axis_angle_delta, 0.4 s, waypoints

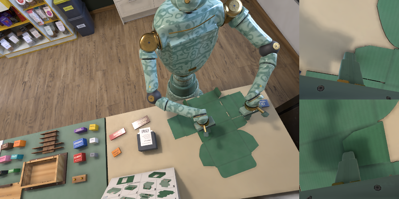R 558 -70 27, 34 24 -91, 1 -97 -25, 0. L 569 196 16, 34 1 -94, 3 -100 0, 0. Base. Camera 687 -324 1061, -43 -3 -90, 31 93 -19

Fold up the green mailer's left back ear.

right position: 0.0 0.1 -0.9; rotation: 0.01 0.98 0.17 0.4
left position: 0.2 -1.2 3.3; rotation: -1.00 0.01 -0.01 5.2; gripper: 0.0
base: 0.0 0.0 0.0
